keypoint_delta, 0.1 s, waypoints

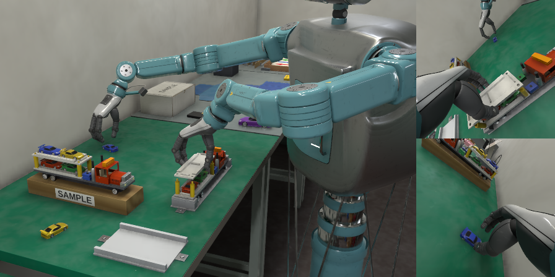R -331 541 1431, 0 100 0, -67 0 -75, 36, tips 15 21 124, 24 73 125, 7 73 125. L -31 495 1116, 0 100 0, 93 0 -36, 47, tips 15 -16 124, 24 -77 125, 6 -77 125. Base. Camera 589, 0 36 93, 100 -1 0

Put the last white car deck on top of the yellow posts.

R500500500503500503497500496t500500500i500500500m500500500 L500505500486501503511501494t502475494i499514498m500513497 B500500501
